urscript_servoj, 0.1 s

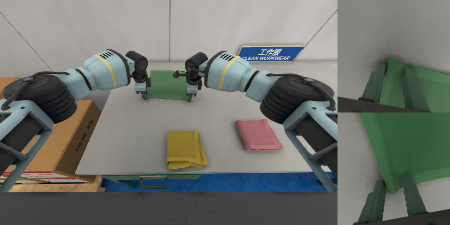R joints 113 13 -93 56 -98 79 -39, 661 -115 814, 10 -2 -99, 99 -13 10, 27. L joints 113 13 -94 51 84 -77 -50, 678 133 815, 11 0 -99, 99 1 11, 27. Torso joints 371. Base. Head 0 52. Camera 201 0 1265, 62 0 -79, 0 -100 0
servoj([1.9698, 0.2320, -1.6187, 0.9834, -1.7083, 1.3819, -0.6724]) # right
rq_move(193) # right
servoj([1.9788, 0.2306, -1.6362, 0.8976, 1.4734, -1.3474, -0.8725]) # left
rq_move(193) # left
set_torso([0.371])
set_base([0.000, 0.000, 0.0000])
set_head([-0.0003, 0.9084])

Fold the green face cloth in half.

servoj([1.9693, 0.2256, -1.6257, 0.9753, -1.7231, 1.3711, -0.6613]) # right
rq_move(202) # right
servoj([1.9777, 0.2326, -1.6379, 0.9024, 1.4624, -1.3328, -0.8670]) # left
rq_move(202) # left
